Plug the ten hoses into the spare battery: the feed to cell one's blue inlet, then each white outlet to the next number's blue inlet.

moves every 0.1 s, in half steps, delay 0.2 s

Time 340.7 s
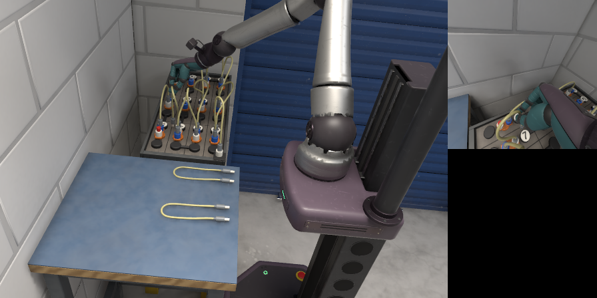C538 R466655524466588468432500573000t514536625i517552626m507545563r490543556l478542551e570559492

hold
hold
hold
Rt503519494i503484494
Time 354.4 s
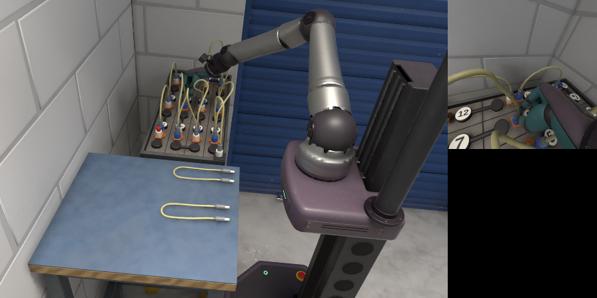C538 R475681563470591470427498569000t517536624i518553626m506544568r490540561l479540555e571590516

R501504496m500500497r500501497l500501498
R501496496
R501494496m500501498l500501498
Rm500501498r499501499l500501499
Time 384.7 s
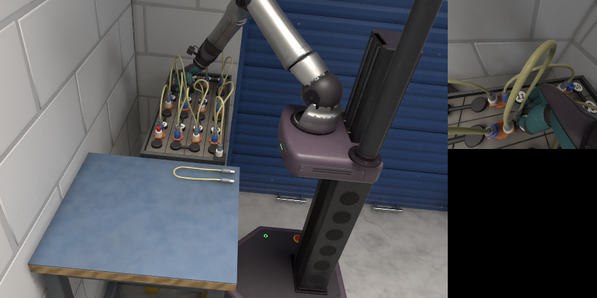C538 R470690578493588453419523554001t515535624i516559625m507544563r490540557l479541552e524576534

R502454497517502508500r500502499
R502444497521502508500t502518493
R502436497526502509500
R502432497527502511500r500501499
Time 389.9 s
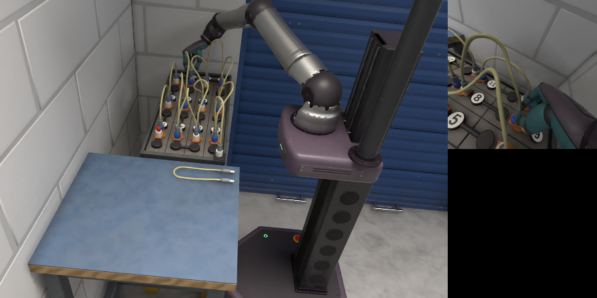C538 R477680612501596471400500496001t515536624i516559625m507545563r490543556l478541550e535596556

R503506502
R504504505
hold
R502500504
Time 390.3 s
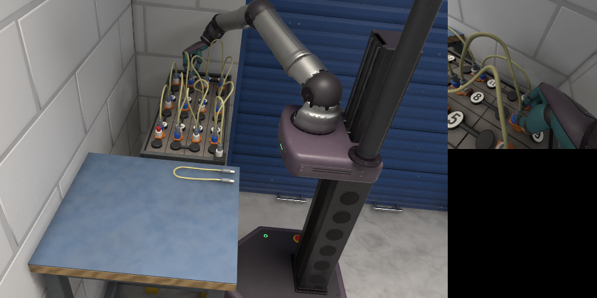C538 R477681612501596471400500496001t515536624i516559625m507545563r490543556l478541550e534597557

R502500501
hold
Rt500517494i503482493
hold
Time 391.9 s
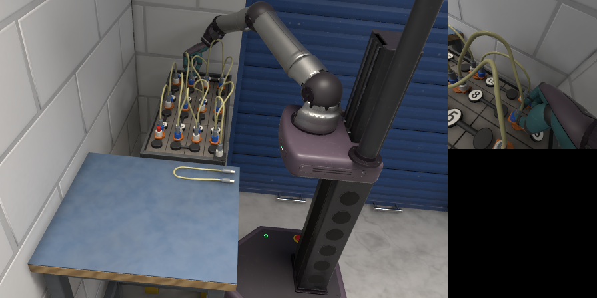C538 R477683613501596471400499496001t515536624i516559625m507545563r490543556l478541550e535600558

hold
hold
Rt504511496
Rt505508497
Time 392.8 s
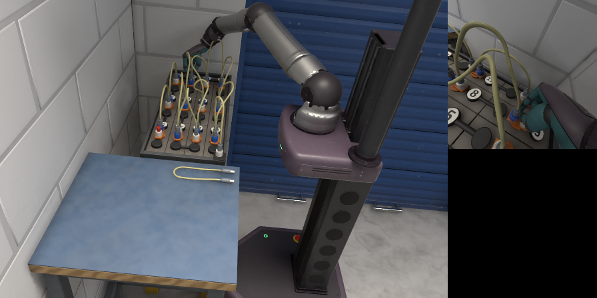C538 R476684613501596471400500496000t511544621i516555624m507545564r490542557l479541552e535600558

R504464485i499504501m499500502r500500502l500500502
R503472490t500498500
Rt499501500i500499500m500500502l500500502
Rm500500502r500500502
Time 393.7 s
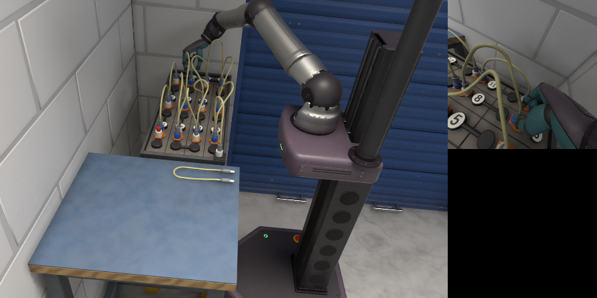C538 R477679611501596471400500496010t515529624i515564626m506544573r490541566l478539559e534596556

Rt500505500i501495500
R500494500t500505500i501495500
Rt500505500i500495500
Rt500505500i500495500
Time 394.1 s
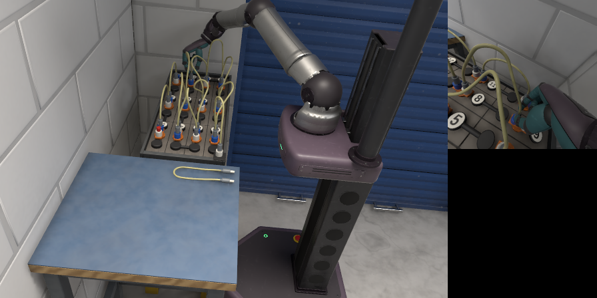C538 R477679611501596471400500496004t515533624i516560626m506544574r490541566l478539559e534596556

R501498498t499505500i500494500
R502504497t500506499i501494499
R502512497t499507499i500498499
R504522498t500508499i501497499
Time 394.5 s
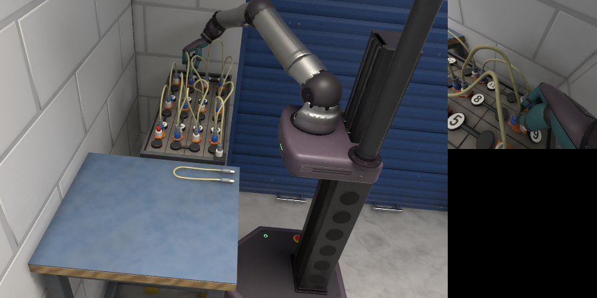C538 R477678612501596471400500496000t515537625i516555627m506544574r490541566l478539559e534596556

R506530499t500510497i502488497m500500499r500500499l500500499
R507538498m500500497r500500497l500500498
R507544498t500510496i502485495l501500497
R508550496t499512496i502483495m500500497r500500497
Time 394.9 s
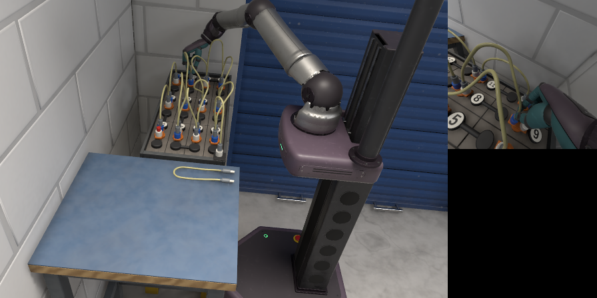C538 R477679612501596471400499496000t516539625i516557627m506544574r490541566l478539559e534597556

R508554496t499513496i502482494m500500497r500500497l501501498
R508554496t499514495m500500497l500501498
Rt500516494i504481493m500500497r500501497
R506534495t500517494i504480493m500500497l500501498
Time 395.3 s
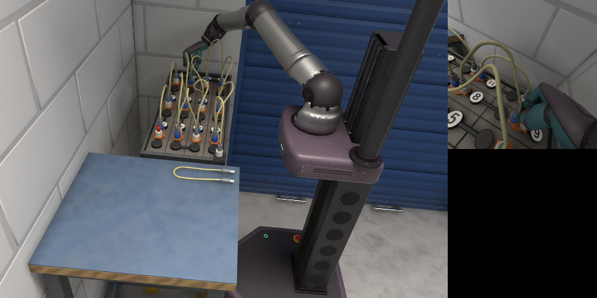C538 R477681612499596471400498496000t517539625i516556627m506544569r490541562l479540556e534598557

R504520495t499518494i502479492
R502506491t497519493i496478491m500500498r499501498l500501498
R496492492
R496492495t499519492i494478490m500501498r500501498
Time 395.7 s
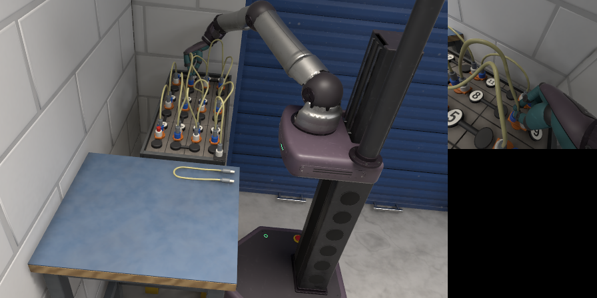C538 R477681613500596471400499497000t520541624i528553627m506544566r490542559l479541553e535599557

R496494499t502520492i500475489r500501498l500500499
hold
Rt504521492m500500499l500500499
hold
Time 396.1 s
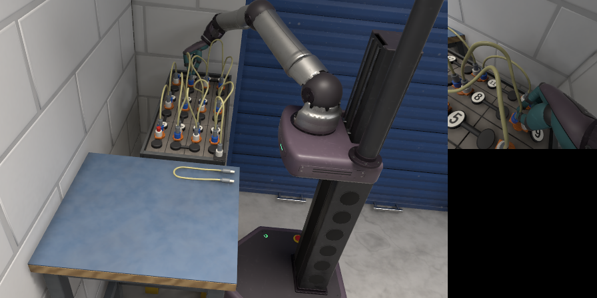C538 R477681612501595470400500496000t513540624i518555627m506545564r490543557l478542552e534598557

hold
R498486509500504500500t505520492i504476490
R498470513500506500500t504511496i502486495m500499503r500499502l500500501
R499446514501510498500t504497499i500501498m500500506r500498507l501498506
R502418511502514497500t503490500i498510499m500498508r500498508l501498507
R508390496502518494500t502490500i498513499m500499508
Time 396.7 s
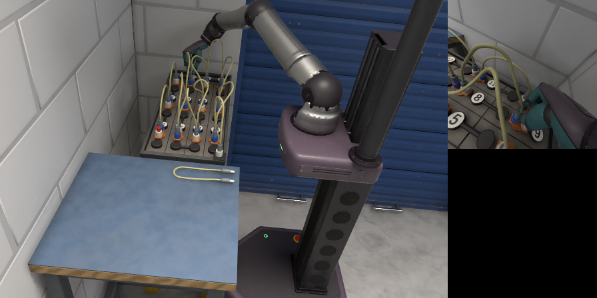C538 R477680612501595470400501497000t512540624i517555627m506545563r490543556l478542551e534598557

R512384474502518491500m500499504r500499503l500499503
R517378455503518490500t500497500i500504500m500500502r500500502e500386427
R520372437506516489500e502376408
R524366418506516489500i500499500r500500501e508368390
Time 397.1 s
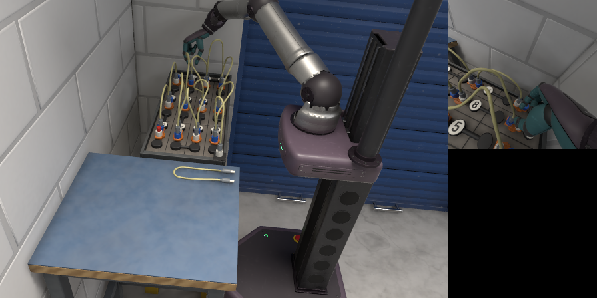C538 R477669613501596470400502504009t515530624i515564625m506543573r490541564l479539558e535588553

R526364402507516488500
R529372386506516485500
R527384372509516482500
R523402357508518479500
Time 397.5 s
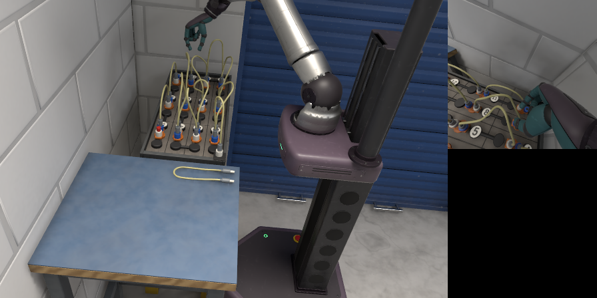C538 R480647602504596473401508514011t515528624i515565625m506543574r490540566l478539559e536568538

R520420347508518479500
R519442346507516478500
R515460351506514479500
R513476357506514479500
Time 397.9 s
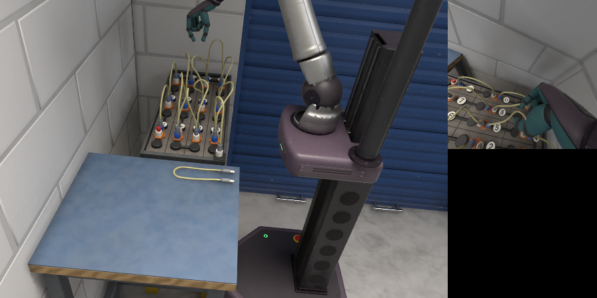C538 R484631582512597477404517524011t515528624i515565625m506543574r490540566l478539559e542551515

R509486359506514479500
R507498352506514479500
R509506346507516478500
R509516346508518476500
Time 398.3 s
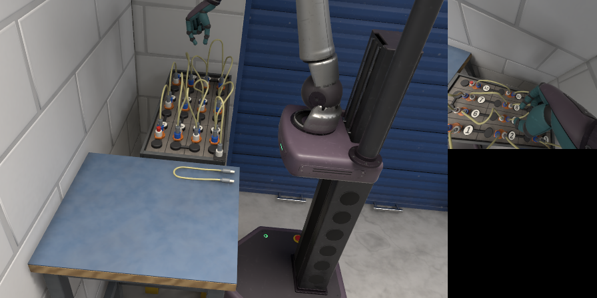C538 R486626560520596479409526532011t515528624i515565625m506543574r490540566l478539559e551543498

R511522350511520476500
R514532355514522475500
R516540356519526474500
R521554353523530473500
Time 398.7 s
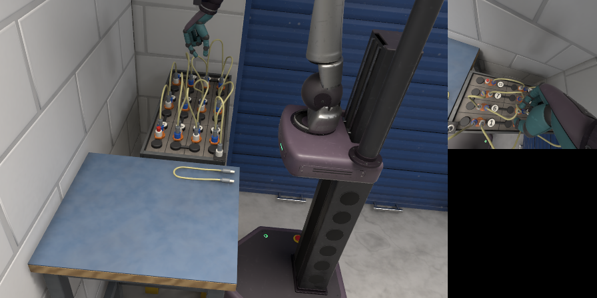C538 R487627540529594480415535540011t515528624i515565625m506543574r490540566l478539559e562539488

R525568348529534469500
R529580349534538468500
R534592353538542466500
R538602361543544467500e407526427
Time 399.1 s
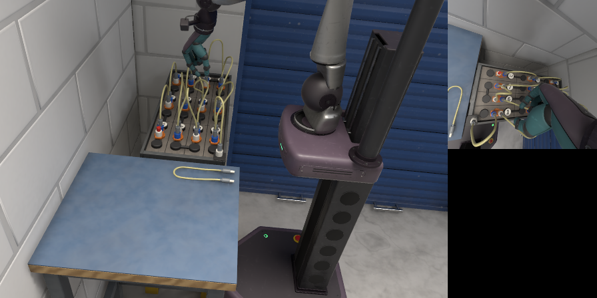C538 R490635515541590485429542556011t515528624i515565625m506543574r490540566l478539559e567539484

R540608367545546467500
R542610379545546467500
R542606391543544470500
R539598409538538473500
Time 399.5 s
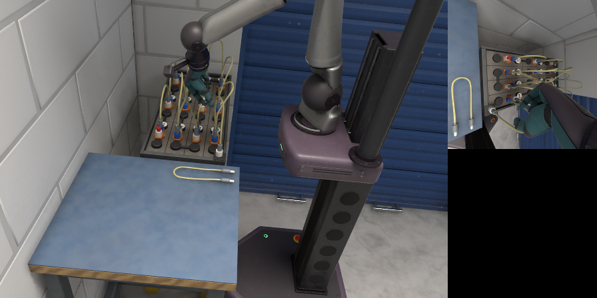C538 R496649493554584493451539578011t515528624i515565625m506543574r490540566l478539559e555542476

R536588422534534478500
R532578434529530482500
R529570445525528484500
R528564453521524486500
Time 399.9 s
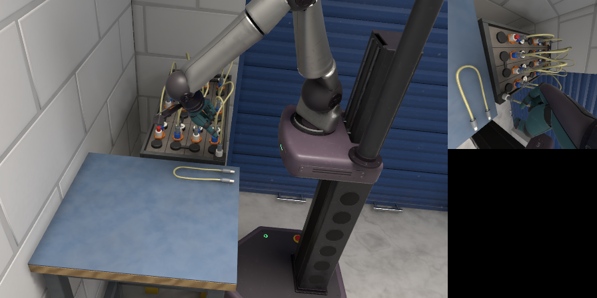C538 R502665478565576498474525593011t515528624i515565625m506543574r490540566l478539559e538552459

R527560458520522487500
R526558462518520489500
R527558465517520490500
R527558471516520492500
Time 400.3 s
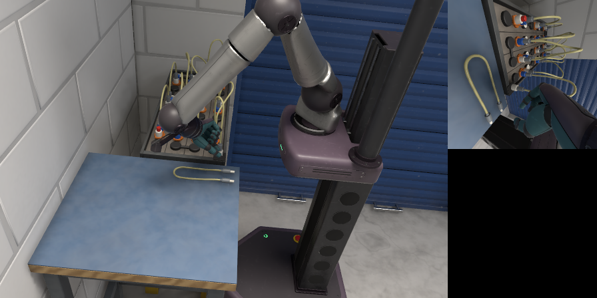C538 R506674470571571498487516598011t515528624i515565625m506543574r490540566l478539559e529562450

R528558476516520495500
R526552482514516495500
R521542488512514497500
R515528494
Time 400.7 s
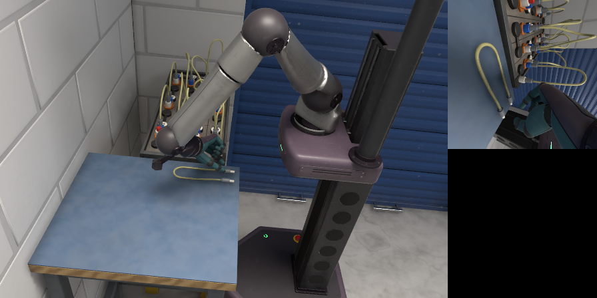C538 R510684464574567497500505600011t515528624i515565625m506543574r490540566l478539559e524572443

hold
hold
R503500502
hold
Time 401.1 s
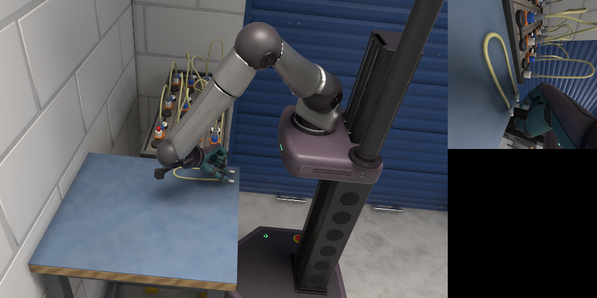C538 R513689462575566496506500600011t515528624i515565625m506543574r490540566l478539559e521577440

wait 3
R502498504
hold
R501500506
hold
R500500503
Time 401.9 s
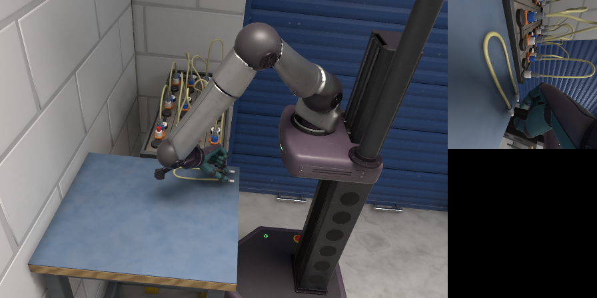C538 R513689463575566496506500600011t515528624i515565625m506543574r490540566l478539559e521577440

hold
hold
R503506502
R503514502
R503522502499500502500
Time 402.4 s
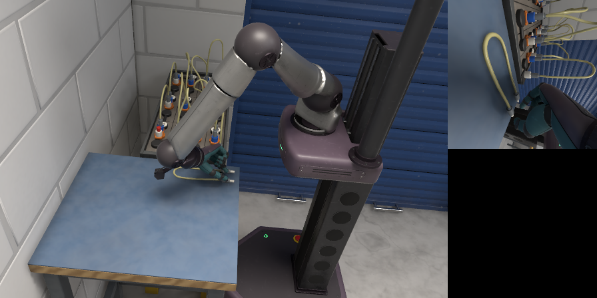C538 R513689463575566496506500600011t515528624i515565625m506543574r490540566l478539559e521577440

R502526501
R502526501
R502522501
R503516502
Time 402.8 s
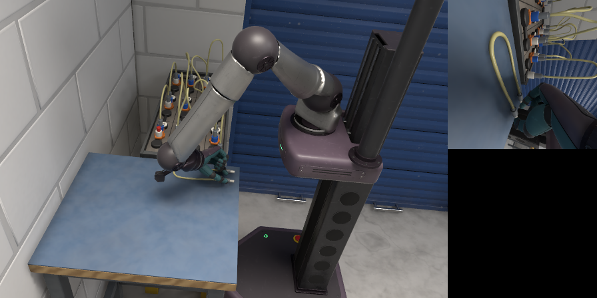C538 R513693463574567496506500600011t515528624i515565625m506543574r490540566l478539559e520579440

hold
hold
hold
hold
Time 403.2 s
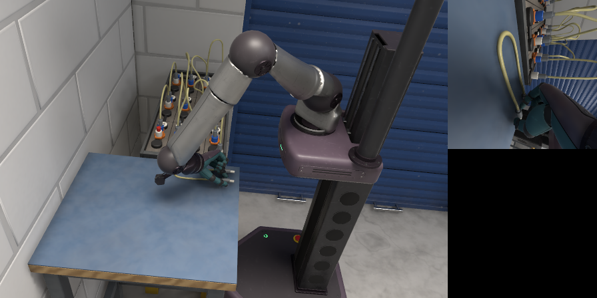C538 R513695463574567496506500600011t515528624i515565625m506543574r490540566l478539559e519581439

Rt500505500i500496500
hold
Ri500496500
Rt500504500i501496500
Rt500504500i501496500
Rt500500499i500499500
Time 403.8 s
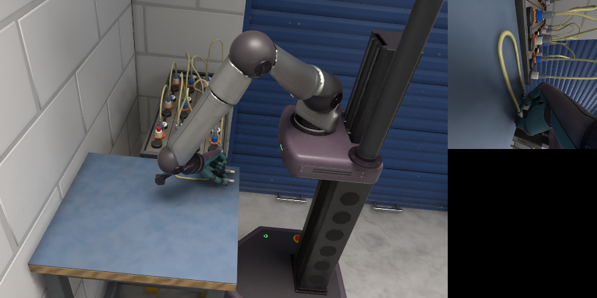C538 R513695463574567495506500600005t515533624i515562625m506543574r490540566l478539559e519581439

Rt501505498i501494498r500500499
Rt501511496i501488496m500500497r500500497l501501498
Rt501515495i502485494
Rm500500497r500500497l501501497
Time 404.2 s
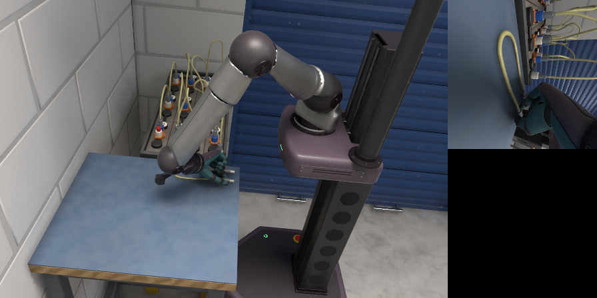C538 R513695463574567495506500600003t515533624i516560626m506543574r490540566l478539559e519581439

Rt502515495m500500497r500500497
Ri502487495m500500497r500500497l500500498
Rm500500497r500500497l500500498
Rm500500497r500500497l500500498
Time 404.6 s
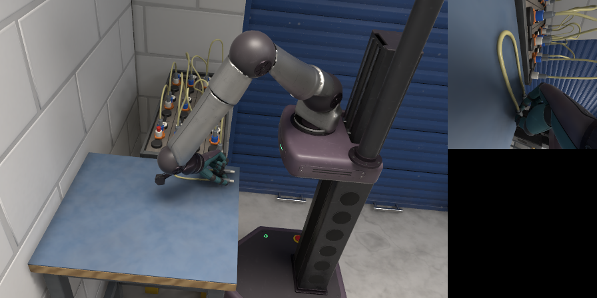C538 R513695463574567495506500600002t515534624i516558625m506543571r490540563l479540557e519581439

hold
Rm500500497r500501497l500501498
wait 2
R503484500502498504500t502518494i502485494m500501498r499501499l500501499
R501470498505498506500i503484494l500501499
R497454500506496509500r500501499l500501499
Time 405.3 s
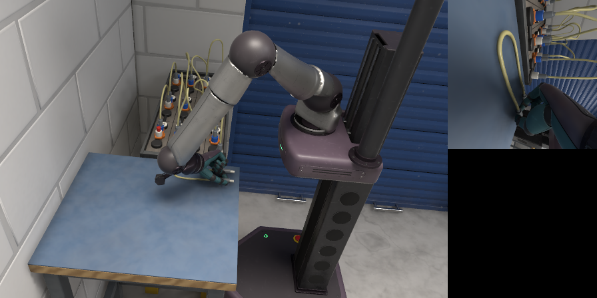C538 R513695463574567495506500600002t515534624i516559625m507544565r490541557l479541552e519581439

R494444505505494514500r500502499
R488436509502494517500
R483432512501492518500
R479430514498492519500
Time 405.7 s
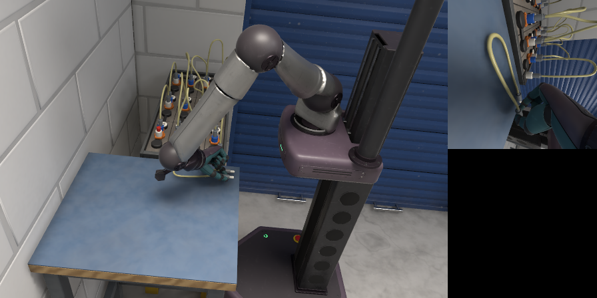C538 R512690463572570498504498600002t515535624i516559625m507545563r490542556l478542551e522577439

R476428519497492520500
R470422523495492524500
R467416527492490527500
R459404531489488532500
